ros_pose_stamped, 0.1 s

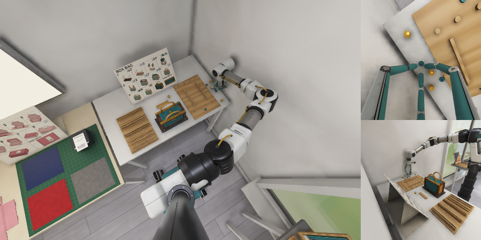R 485 -650 38, 4 -4 -100, 86 51 1, 22, tips 0 -18 199, 15 9 199, -15 9 199. Base. Camera 29 -41 1131, 31 -18 -93, -50 -87 0
pose: {position: {x: 0.4854, y: -0.6496, z: 0.0385}, orientation: {x: 0.497, y: 0.867, z: -0.007, w: 0.025}}
gripper: {position: 0.0220}
thumb: {thumb_x: 0.0000, thumb_y: -0.0176, thumb_z: 0.1994}
index: {index_x: 0.0147, index_y: 0.0088, index_z: 0.1993}
middle: {middle_x: -0.0148, middle_y: 0.0092, middle_z: 0.1994}
base: {forward: 0.0000, left: 0.0000, turn_left: 0.000}

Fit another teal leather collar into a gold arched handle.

pose: {position: {x: 0.4852, y: -0.6485, z: 0.0389}, orientation: {x: 0.497, y: 0.867, z: -0.007, w: 0.025}}
thumb: {thumb_x: 0.0000, thumb_y: -0.0177, thumb_z: 0.1994}
index: {index_x: 0.0146, index_y: 0.0089, index_z: 0.1993}
middle: {middle_x: -0.0147, middle_y: 0.0092, middle_z: 0.1995}
base: {forward: -0.0002, left: 0.0001, turn_left: 0.000}
